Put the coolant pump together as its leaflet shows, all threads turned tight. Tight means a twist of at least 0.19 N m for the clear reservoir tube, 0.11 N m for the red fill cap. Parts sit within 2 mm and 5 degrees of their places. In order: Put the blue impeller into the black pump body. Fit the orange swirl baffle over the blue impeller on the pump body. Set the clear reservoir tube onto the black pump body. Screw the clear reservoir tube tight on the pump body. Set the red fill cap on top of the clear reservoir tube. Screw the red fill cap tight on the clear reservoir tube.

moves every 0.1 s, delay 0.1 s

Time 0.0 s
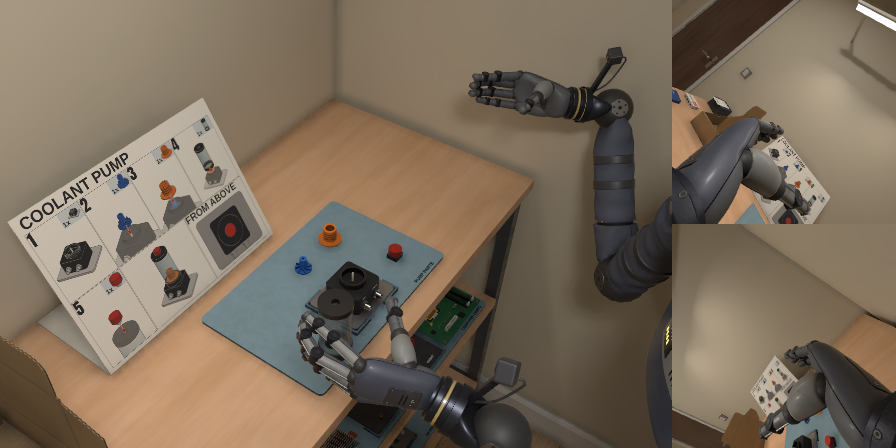C543 R575677528418484445444501583096t515488623i521606624m504606625r487607622l472604602e634747483 L506673398460489591589519541096t515512623i521394624m504394625r487393622l472396602e580748329

hold
R500498500 L500498500
R500493500e500493500 L500493500e500493500
R500486500e500486499 L500486500e501486500
R501480500e500480499 L501480499e501480500
R501476499e500478502 L501476499e498478501
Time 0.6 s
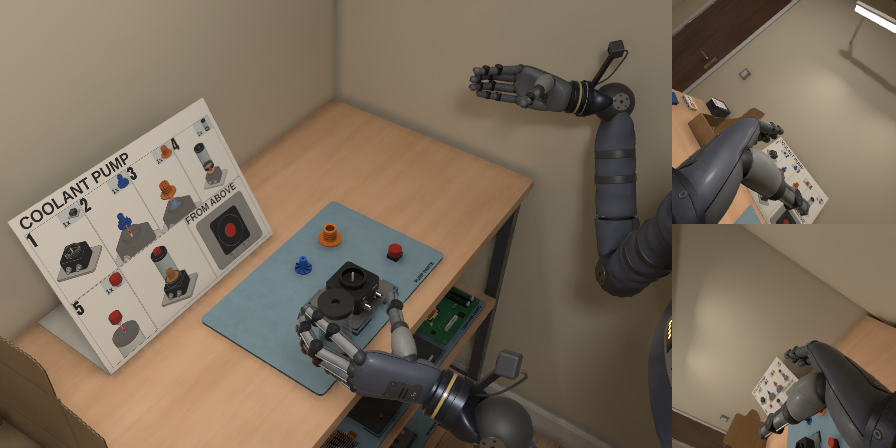C543 R575673528418484445444501583096t515488623i521606624m504606625r487607622l472604602e634744483 L505668398460489591589519541096t515512623i521394624m504394625r487393622l472396602e579745330

R500474500e500477504 L500474500e495477501
R499477500e500478502 L499476500e497478501
R500478500e500478501 L500478500e499478500
R500478499e500479500 L500478500e500479500
R501478500e500479500 L501478500e500479500
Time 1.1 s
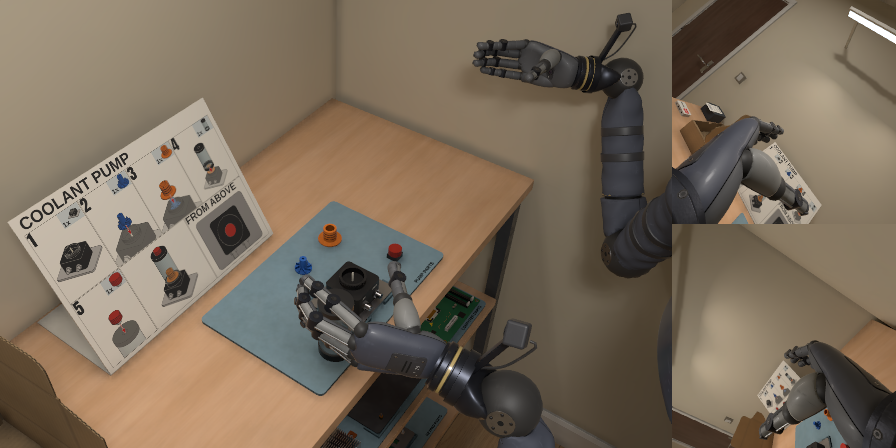C543 R575661528418484445444501583096t515488623i521606624m504606625r487607622l472604602e634733484 L505657398460489591589519541096t515512623i521394624m504394625r487393622l472396602e578733330

R500479500e500479500 L500479500e501479500
R500480500e500479499 L500480500e501479500
R500479500e500479500 L500480500e501479500
R500479500e500479500 L500479499e501479500
R500479500e500479499 L500479499e501479500
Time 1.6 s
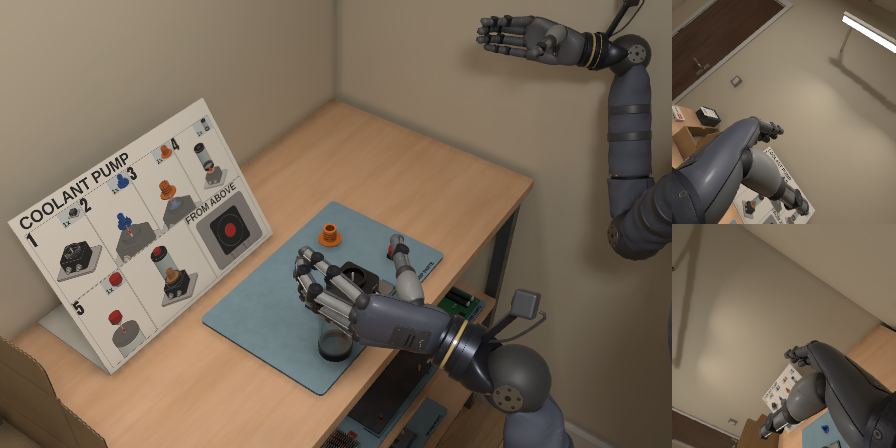C543 R575649528418484445444501583096t515488623i521606624m504606625r487607622l472604602e634721484 L505644398460489591589519541096t515512623i521394624m504394625r487393622l472396602e578722330

R500480500e500479499 L500479500e501479499
R500482500e500480497 L500482500e503480499
R500487500e500484495 L500488500e506483498
L500495500e505492498
hold
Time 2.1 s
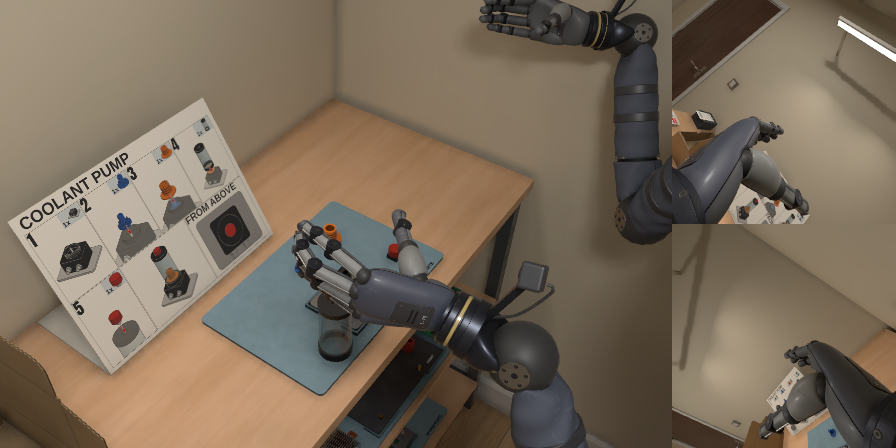C543 R575640528418484445444501583096t515488623i521606624m504606625r487607622l472604602e634711483 L505636397460489591589519541096t515512623i521394624m504394625r487393622l472396602e579712330

hold
R500499500
hold
hold
Ri499500500m500495500r500499500
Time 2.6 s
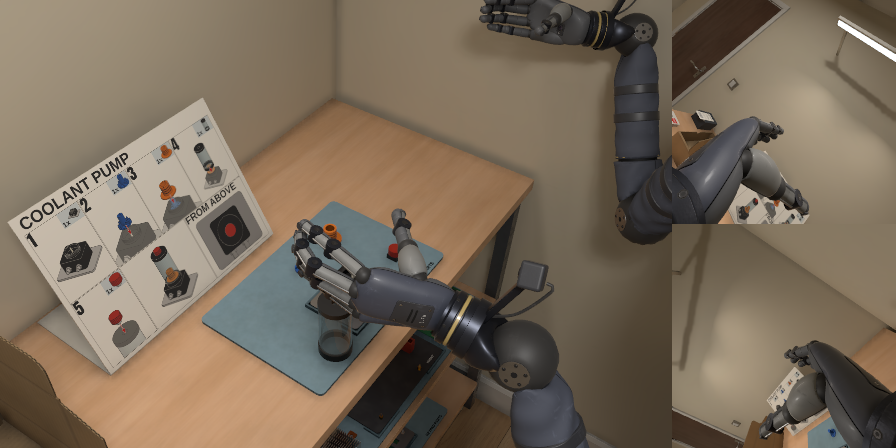C543 R575640528418484445444501583096t515488623i521606624m504606625r487607622l472604602e634710483 L505635398460489591589519541096t515512623i521394624m504394625r487393622l472396602e580711329

Ri497500500m500471496r500482501l500495503
Ri495500500m501447477r501452490l503467506
Rm502448460r502438461l507440489
Ri497500500m502470456r502458450l507444460
Rr501484462l502472455
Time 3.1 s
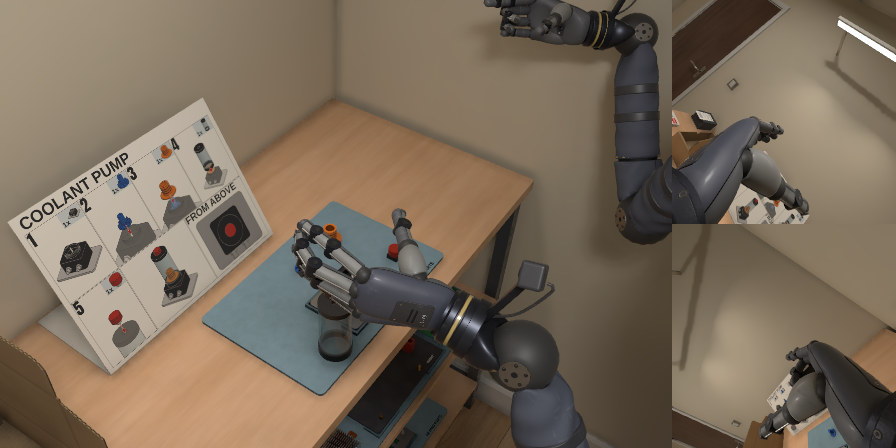C543 R575640528418484445444501583076t515488623i517604624m505553603r488556609l476567607e634710483 L505635398460489591589519541096t515512623i521394624m504394625r487393622l472396602e580711329

Rm500499489r501498481
Rm500499497l500502491
R498501499t500503501i500493502r500500496l501500496 L500500499
R489511494501501499500t500511501i500484501 L499506492
R477524488501502497500t500511501i500485501 L497512485
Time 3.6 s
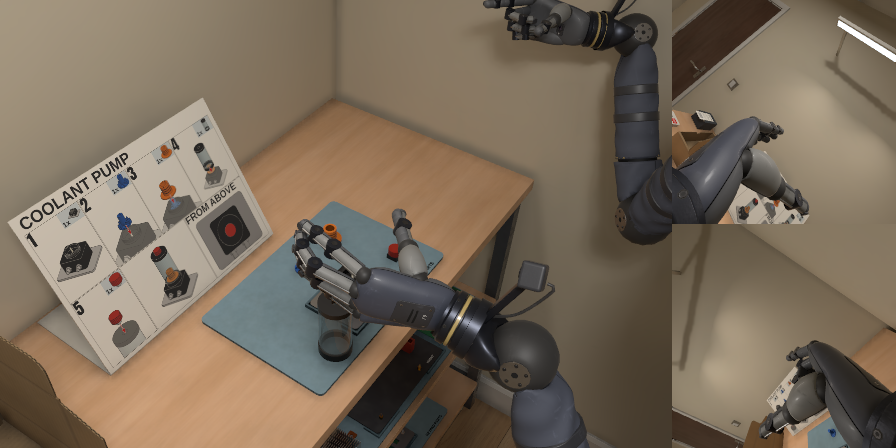C543 R575640528418484445444501583070t515488623i515604624m506543575r490540567l478539562e634710483 L505635397460489591589519541096t515512623i521394624m504394625r487393622l472396602e580711329

R469532484502503494500t500512500i500490499 L496516480
R467533482503503491500t500511500i500489500 L496516479
R467533483504504489500t500513500i500487500e512506482 L497517480
R468533484504506488500t500513500i500487500e522504489 L497516481
R469534484504506488500t500511500i500489500e522503492 L497516481
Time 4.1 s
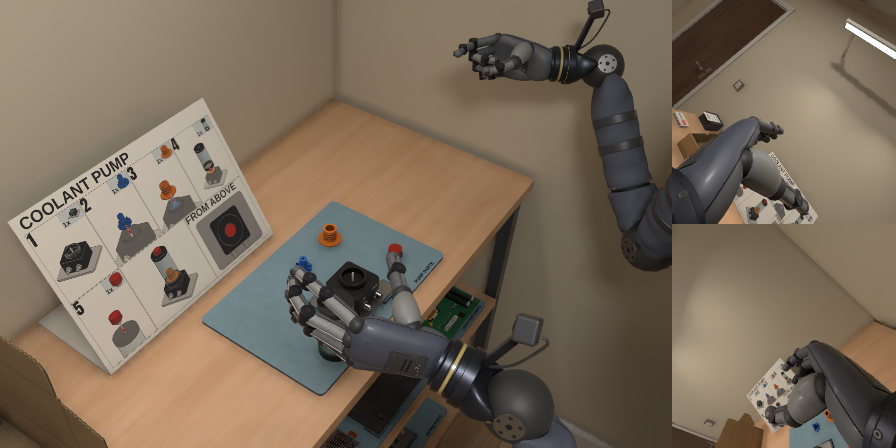C543 R559656521414497449448504586039t515508624i515580625m506543575r490540567l479539560e635714471 L504643388460489591589519541096t515512623i521394624m504394625r487393622l472396602e587711318

R468534483505506487500t500510500i500495500e515501496 L496516481
R466533482505506486500t500509500i500496500e508500498 L495516480
R466533482505507485500t500506499i500491498m500500499r500500499l500500499e501500500 L495516480
R467534483506507485500t500501500i500498500m500501500e495500499 L496516481
R467533484506507485500t500506499i500495499e489500500 L497515482
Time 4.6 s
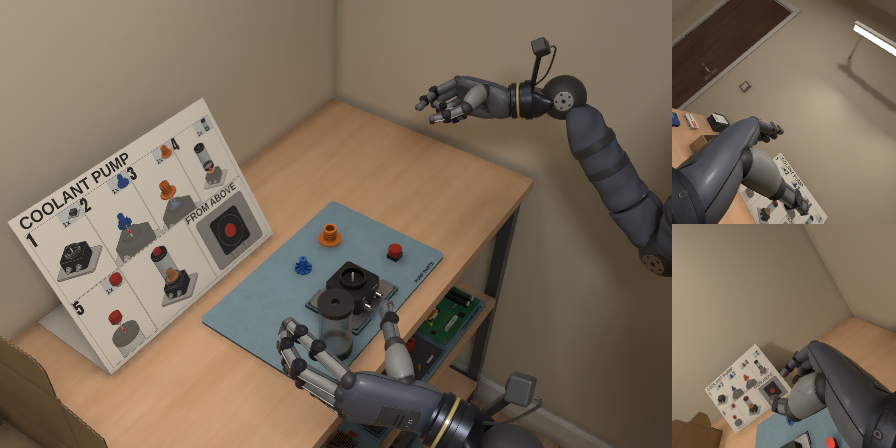C543 R541675512411522459460508591017t515523624i515568625m506543574r490540566l479539560e641715469 L502652378460489591589519541096t515512623i521394624m504394625r487393622l472396602e595709306

R467533484505508484500t501518496i502485496m500500498r500501498l501500498e483500500 L498513485
R467534483505508484500t500501500i500503500m500500501r500500501l501500500e479500500 L498510489
R466534483506507485500m500500501r500500501l500500501e478499501 L498506494
R466534484506507485500t499490502m500500501l500500501e477497506 L499502497
R466534484506507485500e472496503
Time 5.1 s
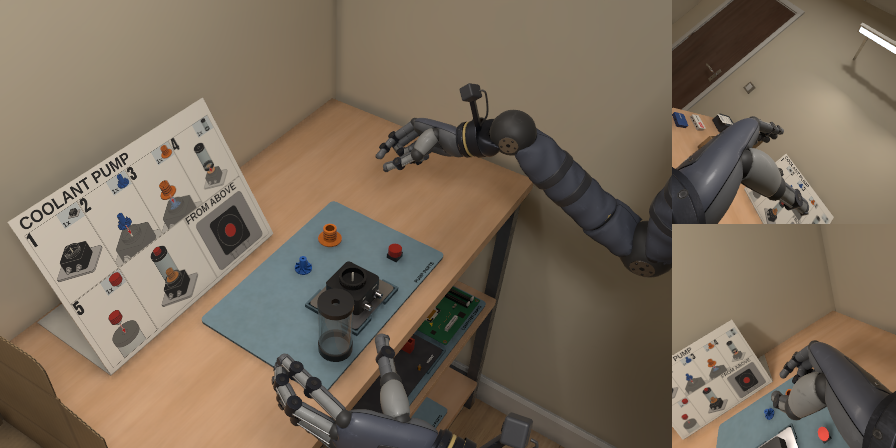C543 R522696502418552475476507597013t515527624i516568625m506544575r490540566l479539560e633715469 L500658370460489591589519541096t515512623i521394624m504394625r487393622l472396602e600707299

R467534484505506486500i499501501e470495503
R466534483505506487500e470492505
R467535484505506487500e468491505
R467536484504505488500e466490502
R468536484503504490500e466489501
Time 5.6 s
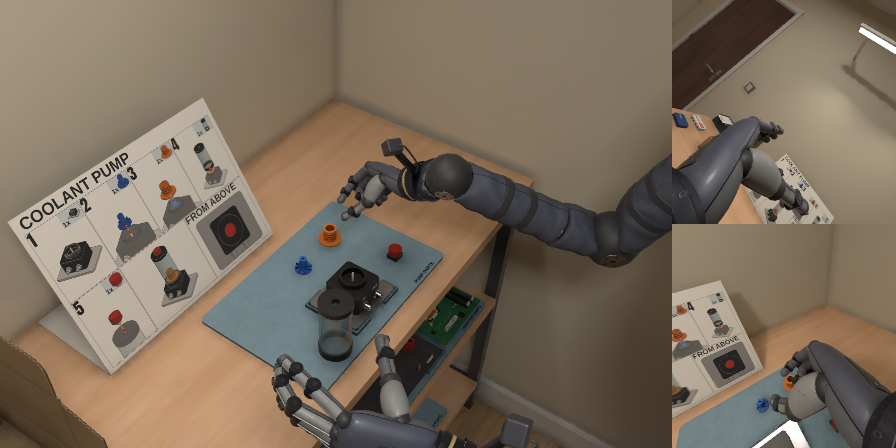C543 R504716494432573490488503599017t515524624i515570626m506543574r490540566l479539560e617712471 L500658370460489591589519541096t515512623i521394624m504394625r487393622l472396602e600707299

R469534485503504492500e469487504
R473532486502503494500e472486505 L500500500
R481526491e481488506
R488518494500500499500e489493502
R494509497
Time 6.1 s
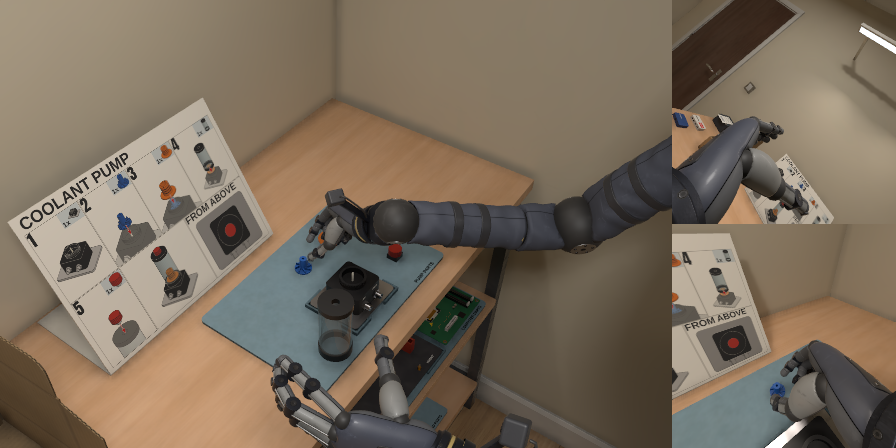C543 R491732488440580496493500600017t515524624i515570626m506543574r490540566l479539560e602705473 L500658370460489591589519541096t515512623i521394624m504394625r487393622l472396602e600707299

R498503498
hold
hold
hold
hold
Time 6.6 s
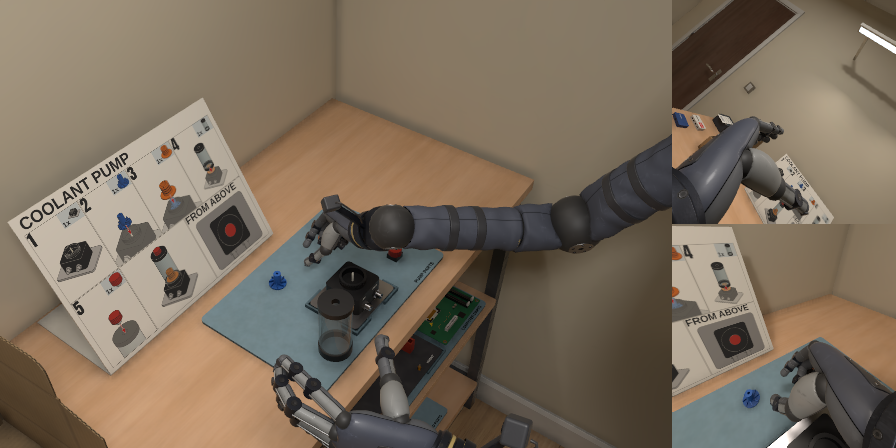C543 R490734487440580496493500600017t515524624i515570626m506543574r490540566l479539560e600705473 L500658370460489591589519541096t515512623i521394624m504394625r487393622l472396602e600707299

R497508507
R493515512t500504500i500495499
R494518511i501494499
R496517506t500503500i500496500
R499515503t500502500i500497500
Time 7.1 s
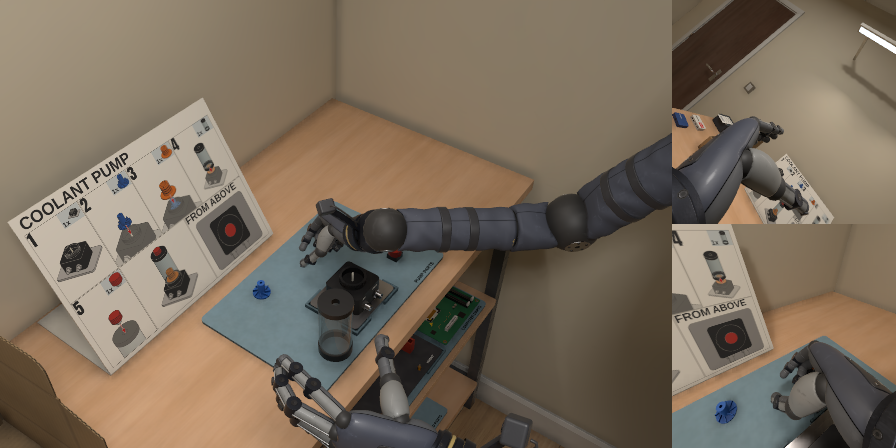C543 R487740491440580496493500600012t515527624i515565625m506543574r490540566l479539560e599704473 L500658370460489591589519541096t515512623i521394624m504394625r487393622l472396602e600707299

R500510501t501507498i501494498m500500497r500500497l500500498
R501506500t500501500i500501500m500501500r501500500l501500500
Rm500500501r500500501
Rl500500501
Rt500502500i500497500
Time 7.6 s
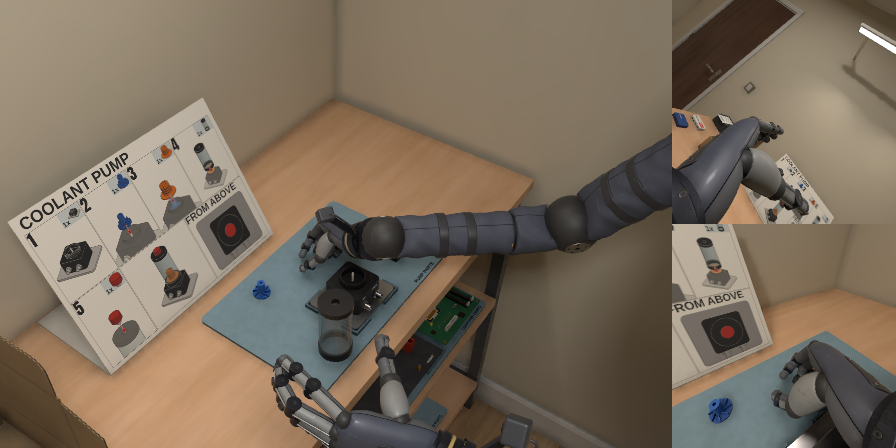C543 R487744492440580496493500600010t515529624i515565625m506544574r490540566l479539560e599704472 L500658370460489591589519541096t515512623i521394624m504394625r487393622l472396602e600707299

Rt500504500
Rt500505500i500495500
Ri500496500
Rt500504500i500496500
Ri501495500
Rt500504500i501496500
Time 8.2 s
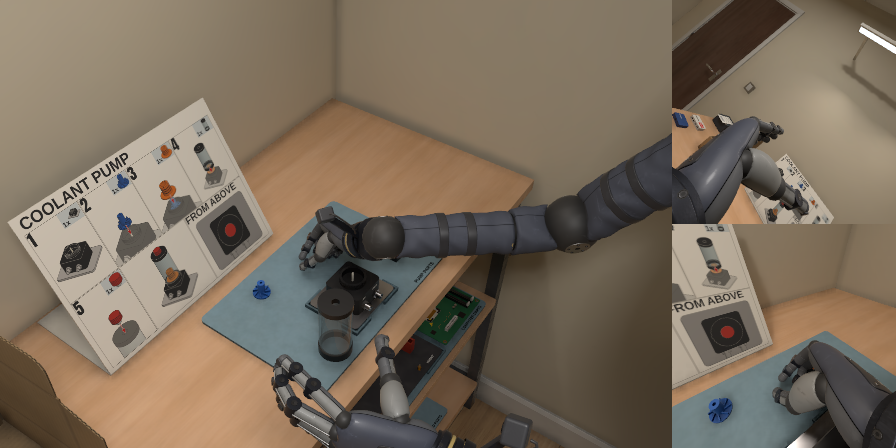C543 R487744492440580496493500600001t515535624i516559625m506543574r490540566l478539560e599704472 L500658370460489591589519541096t515512623i521394624m504394625r487393622l472396602e600707299

Rt500504500i501495500
Ri500495500
Rt499504500i500495500
Rt499504500
Rt500503499i501495499r500500499
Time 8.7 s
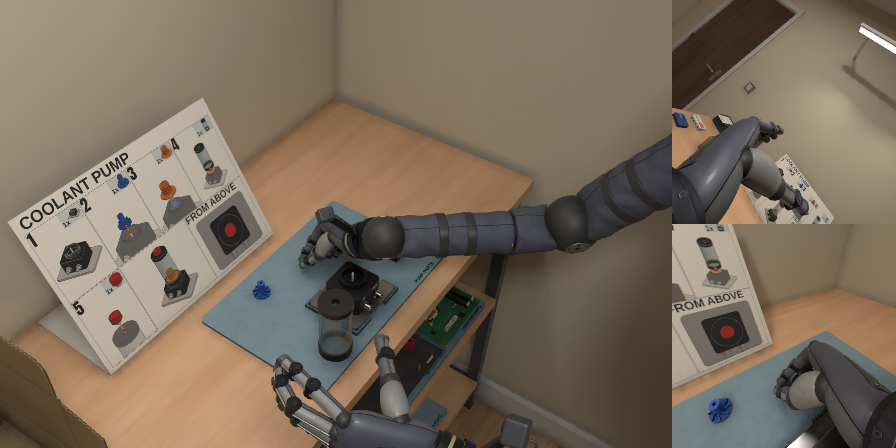C543 R487744492440580496493500600000t515540624i516553626m506543574r490540566l478539560e599704472 L500658370460489591589519541096t515512623i521394624m504394625r487393622l472396602e600707299

Rt501505498i501494498m500500497r500500497l501500498
Rl501500497
Rm500500497r500500497
R500498500m500500498l500500498
R500490500t500500499i500501500m500500499l500501500
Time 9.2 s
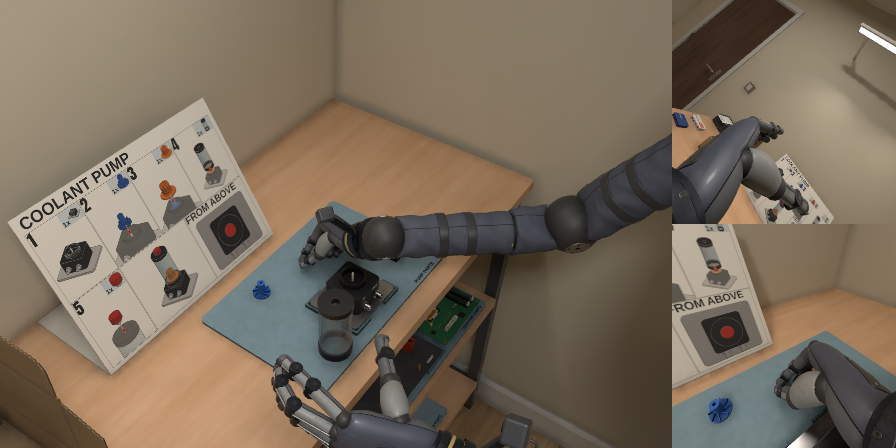C543 R487744492440580496493500600000t515540624i517551625m506543571r490540563l479539557e599704472 L500658370460489591589519541096t515512623i521394624m504394625r487393622l472396602e600707299

R499481499t500491500i499511501m500500502r500500502l500500502
R494477493500498500500t500485500i498518500m500500504l500500502
R489478487500496500500r500500502l500500502e491494503
R484483482500494500500t500492500r500500502e487489508
R482488480500492500500e486488506
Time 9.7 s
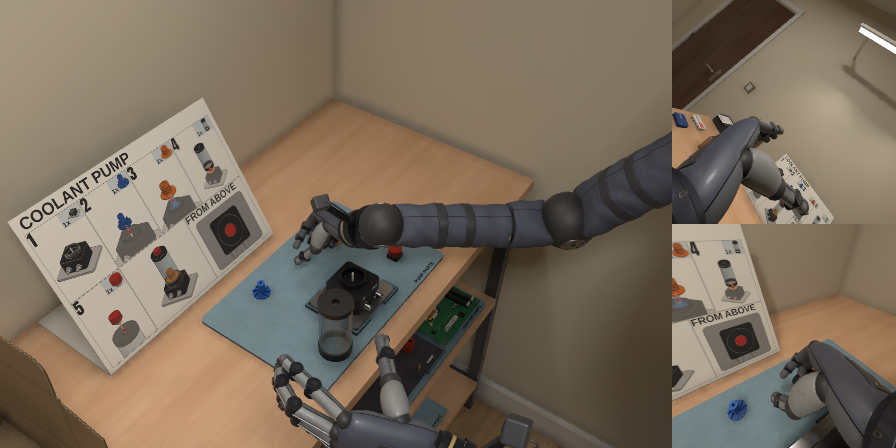C543 R484734488440580494489500599014t515526624i515568626m506544574r490540565l478539559e597703473 L500658370460489591589519541096t515512623i521394624m504394625r487393622l472396602e600707299

R481492478500492500500e485490498
R480496476500492500500
R481500477500493500500
R483503479500494500500
R488505485500496500500
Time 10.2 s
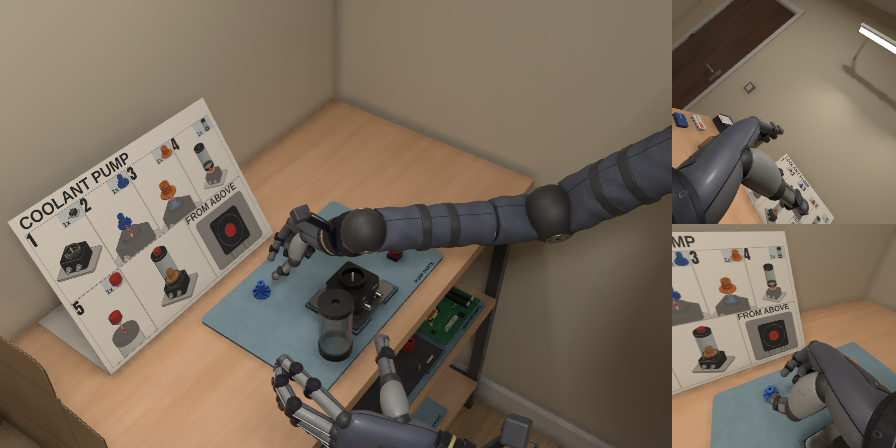C543 R475732477442580486477500597017t515525624i515569626m506544574r490540566l478540559e589698471 L500658370460489591589519541096t515512623i521394624m504394625r487393622l472396602e600707299

R493505491
R497503496500499501500
hold
hold
hold
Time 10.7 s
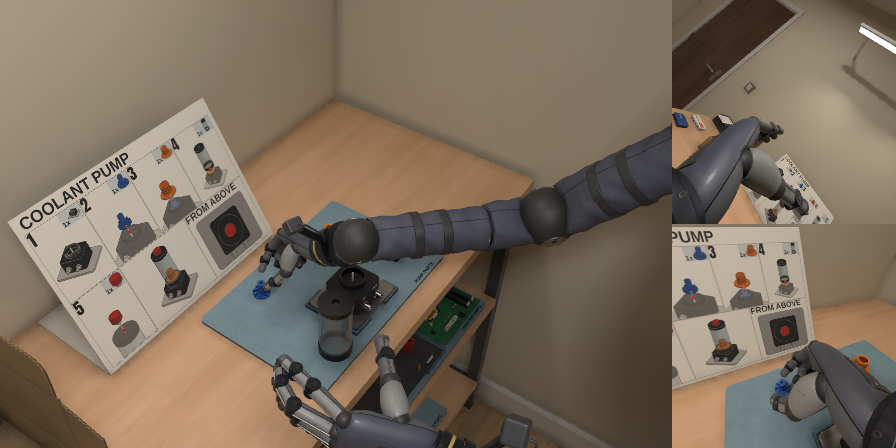C543 R471734472442580484473500596017t515525624i515569626m506544574r490540566l478540559e586696468 L500658370460489591589519541096t515512623i521394624m504394625r487393622l472396602e600707299

hold
R496508508
R494516514t500504500i500496500
R494519512i500495499m500500499
R497517507t500503500i500497500m499500500
R499514503t500503499i500496499
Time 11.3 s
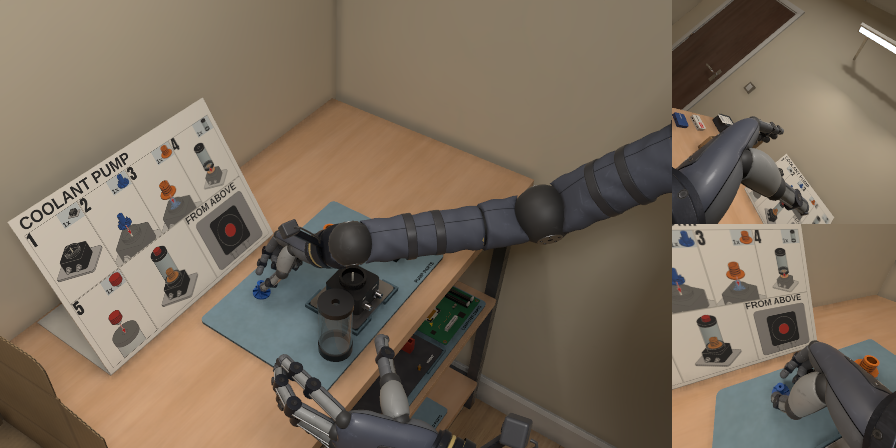C543 R469740476442580484473500596011t515528624i515566625m506543574r490540566l478540559e584695468 L500658371460489591589519541096t515512623i521394624m504394625r487393622l472396602e600707299

R500510501t500499500i500501500m500500501
R500506500t500499500i500500501
Rt500499501i500501501
hold
Rt500503500i501494499
Rt500506500i501493500
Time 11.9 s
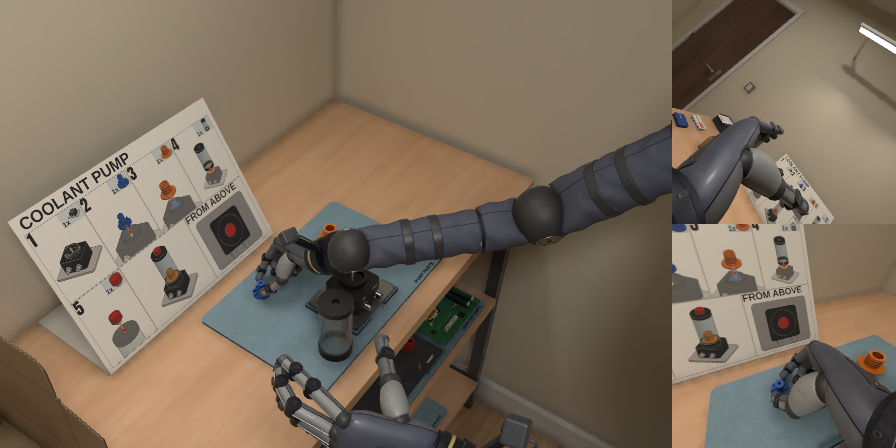C543 R469744477442580484473500596011t515528624i515566626m506543575r490540566l478540559e583695467 L500658370460489591589519541096t515512623i521394624m504394625r487393622l472396602e600707299

Ri500493500
Rt500504500i500494500
Rt500501500
Rt500505499i501494498m500500499r500500499
Rt501510497i502491497m500500497r500500497l501500498
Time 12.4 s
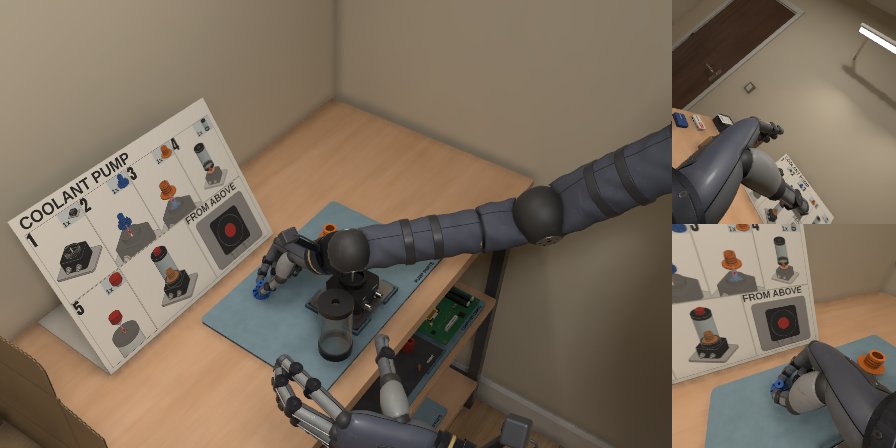C543 R469744477442580484473500596003t515532625i516558626m506543575r490540566l478540559e583695467 L500658370460489591589519541096t515512623i521394624m504394625r487393622l472396602e600707299

hold
Rt500511497i501491497m500500497r500500497l501500497
Rm500500497r500500497
Rm500500497r500500497l500500498
Rm500500497r500500497l500500498
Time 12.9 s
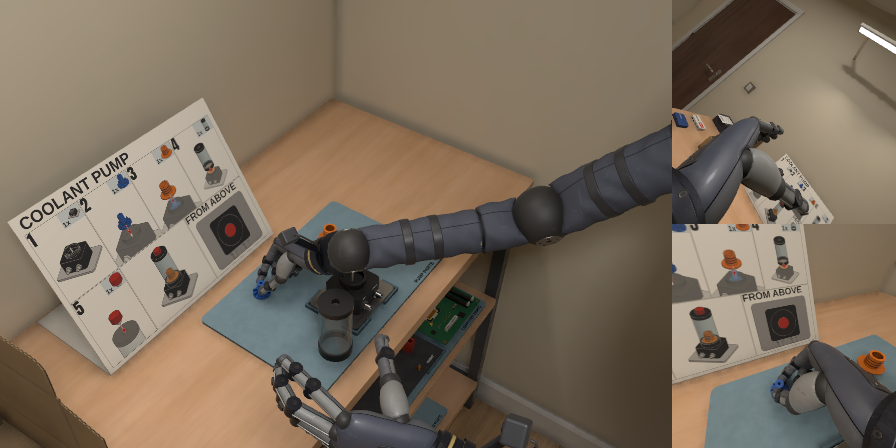C543 R469744477442580484473500596002t515534624i516557626m506544571r490540562l479540556e583695467 L500658370460489591589519541096t515512623i521394624m504394625r487393622l472396602e600707299

hold
R500499500m500500497r500501497l500501498
R500493500
R503486500t501510497m500500497l500501498
R515478499e515509514
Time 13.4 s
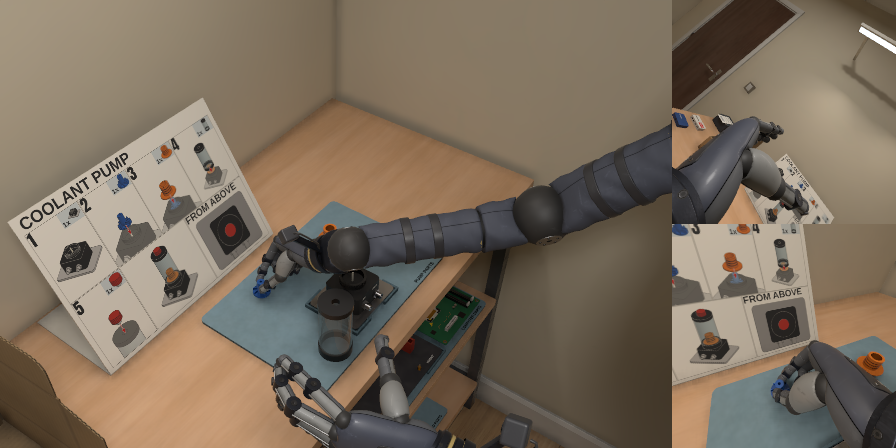C543 R469742477442580484473500596002t515534625i516557626m506544566r490540558l478541553e584695467 L500658370460489591589519541096t515512623i521394624m504394625r487393622l472396602e600707299

R529474498m500501497r500501499l500501498e527515520
R540473497499501499500e534518520
R545474497
R547476496500501500500r499501499
R547479496500501500500
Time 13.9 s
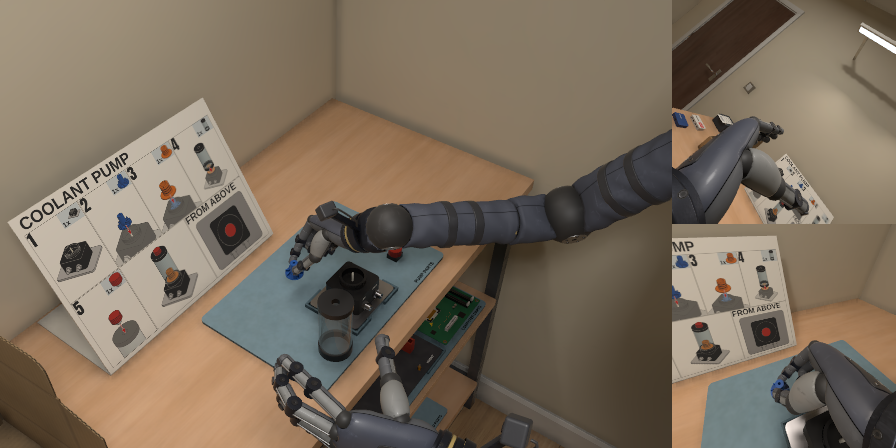C543 R487729476442580484474500597002t515534624i516557626m507545563r490541557l478542551e597702476 L500658371460489591589519541096t515512623i521394624m504394625r487393622l472396602e600707299

R545484496e534510513
R541490496e531507512
R533497497500501500500e525506508
R523502499
R513504499
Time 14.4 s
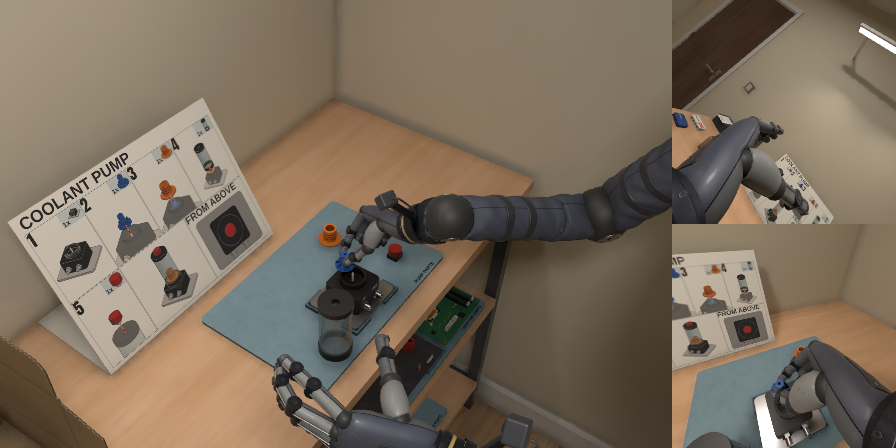C543 R507723474441580485476500597002t515534624i516557626m507545563r490542556l478542551e614707482 L500658371460489591589519541096t515512623i521394624m504394625r487393622l472396602e600707299

R506503500
R502503500
hold
hold
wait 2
R500502500
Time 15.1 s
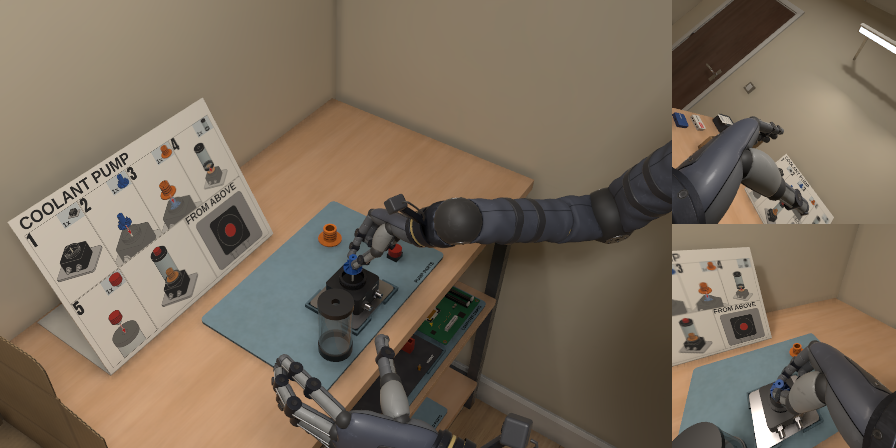C543 R510724474442580485476500597002t515534624i516557626m507545563r490542556l478542551e618708482 L500658370460489591589519541096t515512623i521394624m504394625r487393622l472396602e600707299

R500505499
R501510499
R501513500
R500513500
R500511500
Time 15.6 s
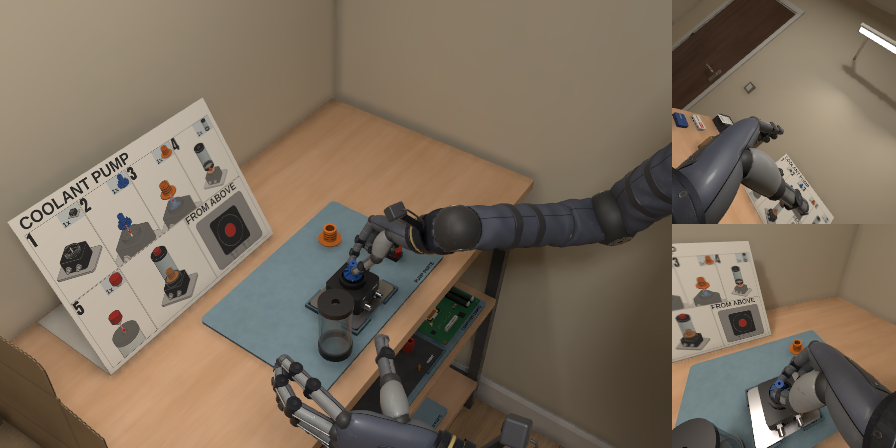C543 R510729474442580485476500597002t515534624i516557626m507545563r490542556l478542551e619709481 L500658370460489591589519541096t515512623i521394624m504394625r487393622l472396602e600707299

R500509500
R500506500
R500503500
hold
hold
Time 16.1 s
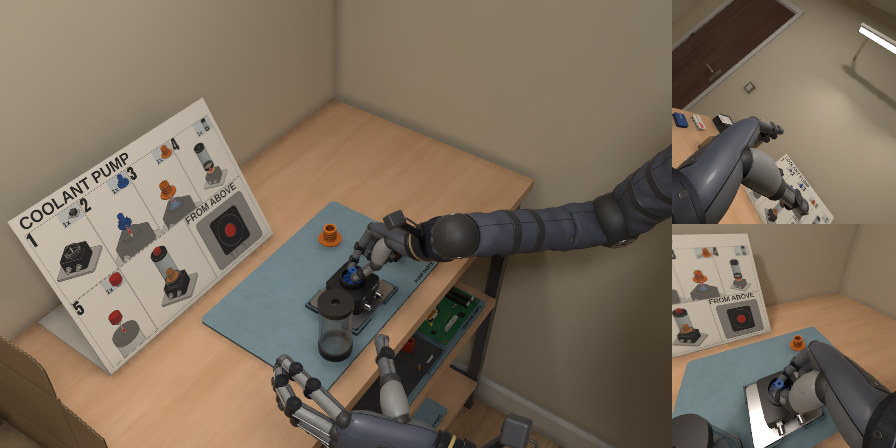C543 R510732473442580485476500597002t515534624i516557626m507545563r490542556l478542551e620709480 L500658370460489591589519541096t515512623i521394624m504394625r487393622l472396602e600707299

R500500500500497500500t501507498i501493498r500501500
R500500501500495500500t500502499i500498499
Rt500499500i500501500r500499500
R500499500t500498500i500502500r500499500
Rt500497500i500503500
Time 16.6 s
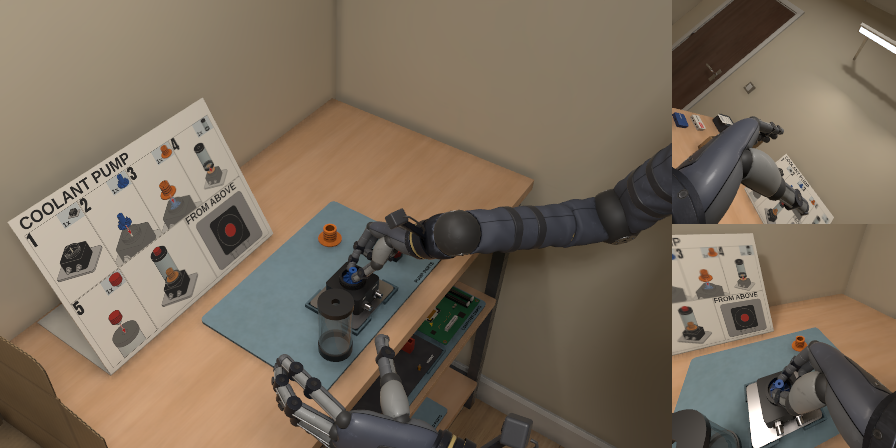C543 R510732474442580483471500596004t515532624i516558626m507545563r490542556l478542551e621709482 L500658370460489591589519541096t515512623i521394624m504394625r487393622l472396602e600707299

R500498500t500500499i500500499
R500491500t500496500i499506500m500500502r500500501l500499501
R500484503t500488500i499514500r500498503l501497503e496496506
R496483514500503500500t500489500m500499507r500499506l500499504e493494508
R492487527500506500500t500493500m500499504r500499504l500499503e491493508
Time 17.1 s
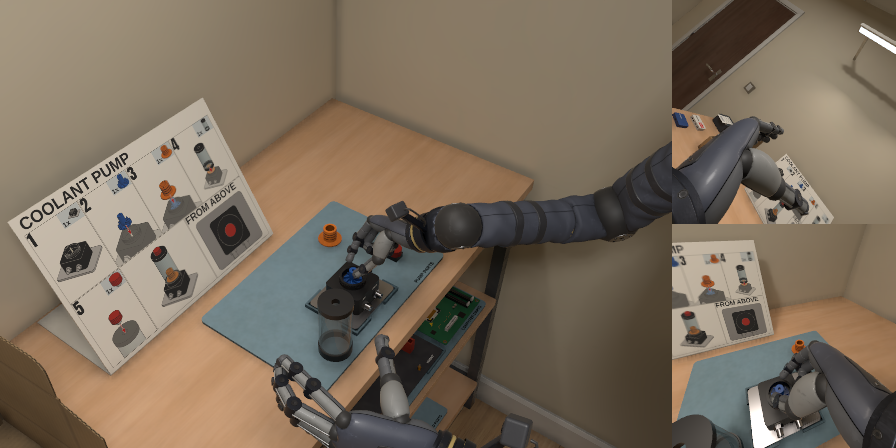C543 R510727475442580483472500596018t515524624i515569626m507545565r490540558l478540553e620708483 L500658370460489591589519541096t515512623i521394624m504394625r487393622l472396602e600707299

R490494536500509500500m500499507l501500505e491494506
R490501539500510500500m500500505r500500502e490495505
R490506539500511500500l501500504e490496503
R490509538500511500500m500500502r500500502l500500502e489495501
R490512535500509500500r500500502e489495500
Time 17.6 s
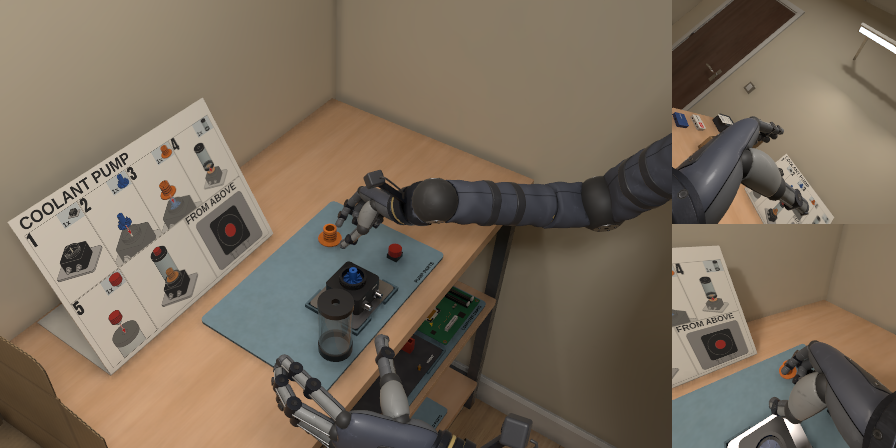C543 R505726492440580492487500599024t515520624i515574626m507544573r490540563l479539558e615705486 L500658370460489591589519541096t515512623i521394624m504394625r487393622l472396602e600707299

R491513531500508500500r500500502e490496501
R494512522r500500502
R497509513501503500500
R499505506
R500502501500500500500
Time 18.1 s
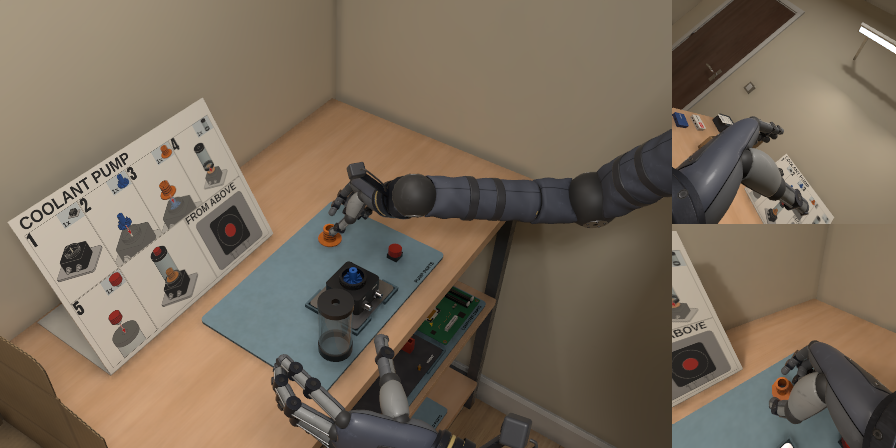C543 R501732506440580499498500600024t515520624i515574626m507543574r490540566l479539559e611703487 L500658371460489591589519541096t515512623i521394624m504394625r487393622l472396602e600707299

hold
hold
hold
R499509507
R498517513i500499500
R498520513t500505499i500495499m500500499r500500499
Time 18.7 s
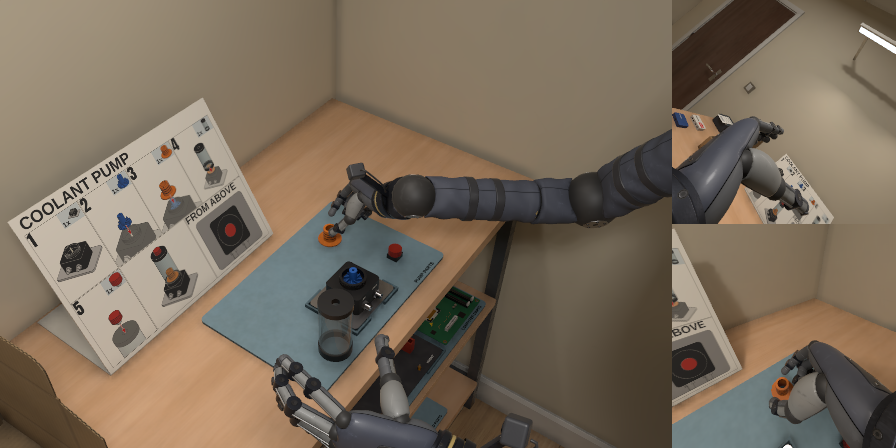C543 R501734508440580499498500600024t515520624i515574626m507543574r490540566l479539559e611703487 L500658370460489591589519541096t515512623i521394624m504394625r487393622l472396602e600707299

R499518508t500503500i500498500m499500500r500501500
R500514503t500504500i500496500
R500511500t500499500i500501500m500500501r500500501
Rt500499500
R500502500i500501500
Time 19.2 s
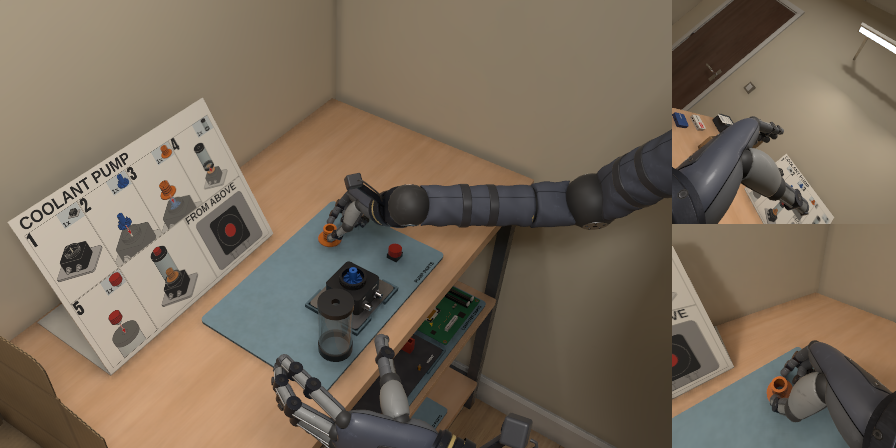C543 R500743511440580499498500600018t515523624i515570625m506543574r490541566l479539559e611704486 L500658370460489591589519541096t515512623i521394624m504394625r487393622l472396602e600707299

hold
Rt500504500i500496500
hold
Rt500504500i500495500
Rt500504500i500496500
Ri500496500
